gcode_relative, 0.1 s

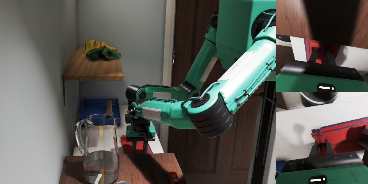R 512 -64 14, 0 3 -100, -5 100 3, 25. L 508 74 16, 1 -18 -98, 100 1 1, 30. Base. Camera 640 1175 618, -10 -95 -30, -99 10 2

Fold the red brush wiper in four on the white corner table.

T1 G91 G1 X-0.1 Y-1.2 Z0.0 A-0.2 B-0.2 C0.0 S20.7
